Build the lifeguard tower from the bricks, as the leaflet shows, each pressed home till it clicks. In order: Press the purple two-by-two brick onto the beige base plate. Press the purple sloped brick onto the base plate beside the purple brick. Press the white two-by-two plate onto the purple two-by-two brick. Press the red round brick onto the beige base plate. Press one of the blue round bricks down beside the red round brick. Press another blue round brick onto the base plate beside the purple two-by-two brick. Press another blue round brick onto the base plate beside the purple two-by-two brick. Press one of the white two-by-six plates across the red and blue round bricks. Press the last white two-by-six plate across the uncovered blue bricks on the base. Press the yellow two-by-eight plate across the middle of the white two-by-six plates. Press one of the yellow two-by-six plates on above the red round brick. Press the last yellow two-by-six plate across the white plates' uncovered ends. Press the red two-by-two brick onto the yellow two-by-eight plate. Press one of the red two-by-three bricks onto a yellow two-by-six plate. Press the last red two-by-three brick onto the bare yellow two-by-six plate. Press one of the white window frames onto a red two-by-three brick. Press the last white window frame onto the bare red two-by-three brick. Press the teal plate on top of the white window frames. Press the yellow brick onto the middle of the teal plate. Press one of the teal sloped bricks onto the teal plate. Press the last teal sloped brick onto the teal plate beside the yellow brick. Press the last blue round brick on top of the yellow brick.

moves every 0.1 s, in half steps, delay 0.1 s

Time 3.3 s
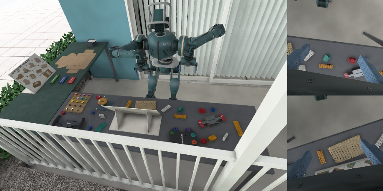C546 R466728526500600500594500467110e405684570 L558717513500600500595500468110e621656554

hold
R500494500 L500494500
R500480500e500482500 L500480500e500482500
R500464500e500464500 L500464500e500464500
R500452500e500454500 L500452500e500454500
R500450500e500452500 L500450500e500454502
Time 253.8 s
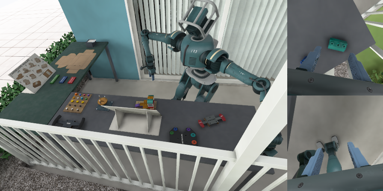C546 R482758554500600500461500592056e478680626 L637771354500600501544500410062e646686423

hold
L500500498500500500500
L498500500
hold
hold
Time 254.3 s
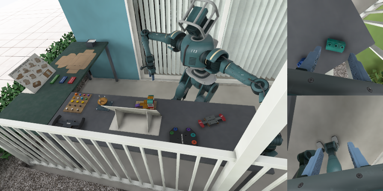C546 R482758554500600500461500592056e478680626 L637773354500600500543500410062e644686422

L502508500
L502520500
L502534498
L500540498500502500489
L500534500
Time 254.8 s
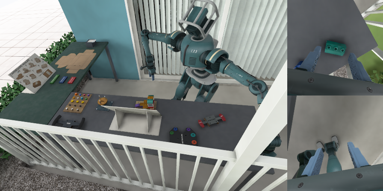C546 R482758554500600500461500592056e478680626 L638778353500600500543500410062e641686420

L500524500
L500512500
hold
L500500500
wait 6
L498502502
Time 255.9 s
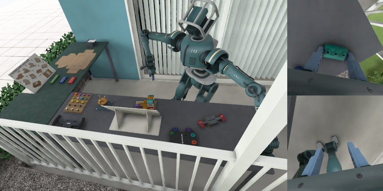C546 R482758554500600500461500592056e478680626 L638782354500600500543500409051e636688418

hold
L500500500
hold
L500500500500500500460
L500500500500500500460
L500498500500498500460
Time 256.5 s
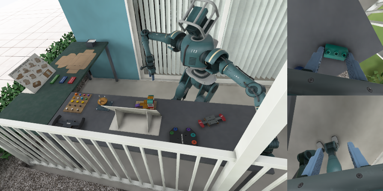C546 R482758554500600500461500592056e478680626 L637783354500600500543500409047e637688418

L502490500500500500490
L498480502500502500490
L485470515500508500490
L469464529500516500500
L448466546500524500500e561484534
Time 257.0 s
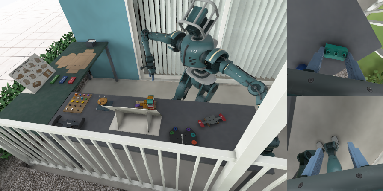C546 R482758554500600500461500592056e478680626 L636779355500600500541500409046e641686420

Re502496498 L430472561500528500500e549484534
L419478571500530500500
L417484571502530500500
L415484573502532500500
L417486575502532500500
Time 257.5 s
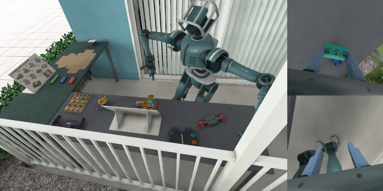C546 R482758554500600500461500592056e477679626 L616771372500600500514499401046e654683429

L417486575500532500500
L417484573502532500500
L417484573502532500500
L415486575502532500500
L417486573500530500500e479510483
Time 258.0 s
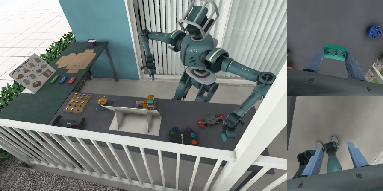C546 R482758554500600500461500592056e477679626 L597767390500600500488500401046e654682429

L417484571500530500500
L419484571502530500500
L419484571502530500500
L417486573502530500500
L417486573502532502500
